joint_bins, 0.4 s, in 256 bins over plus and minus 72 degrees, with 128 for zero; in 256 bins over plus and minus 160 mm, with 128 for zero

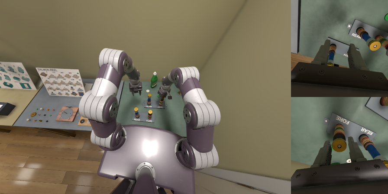R joints -18 46 29 75 0 30 -24, 485 -54 157, 0 0 -100, -66 75 0, 43. L joints -3 21 38 92 0 28 -160, 435 168 229, 0 0 -100, 30 -96 0, 46. Torso joints 874. Base. Camera 10 13 914, 51 10 -86, 18 -98 0

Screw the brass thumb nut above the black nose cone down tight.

128 128 128 128 127 128 128 77 128 128 128 128 128 128 128 125 128 128 128 128
